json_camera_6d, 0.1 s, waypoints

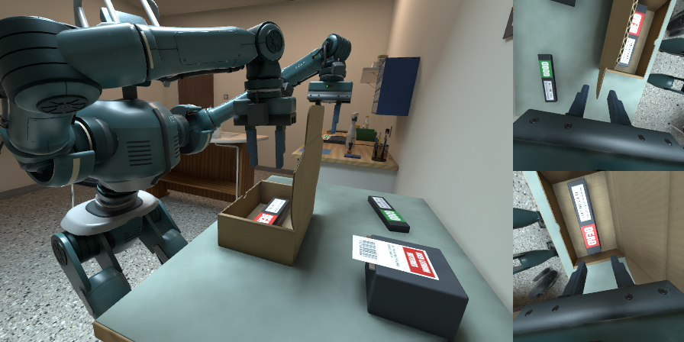R 20 -20 470, 5 95 31, 92 7 -37, 44. L 189 -117 644, -10 99 11, -92 -14 36, 35. Base. Camera 1153, 4 -96 -28
{"right": {"position": [0.020, -0.020, 0.470], "rotation": [0.377, -0.305, 0.874, 0.925, 0.073, -0.374], "gripper": 0.044}, "left": {"position": [0.189, -0.117, 0.644], "rotation": [-0.368, 0.069, -0.927, -0.924, -0.137, 0.357], "gripper": 0.035}, "base": [0.000, 0.000, 0.000]}

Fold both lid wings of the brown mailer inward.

{"right": {"position": [0.032, -0.051, 0.399], "rotation": [0.382, -0.309, 0.871, 0.923, 0.076, -0.377], "gripper": 0.036}, "left": {"position": [0.190, -0.118, 0.645], "rotation": [-0.364, 0.078, -0.928, -0.927, -0.126, 0.353], "gripper": 0.035}, "base": [0.000, 0.000, 0.000]}
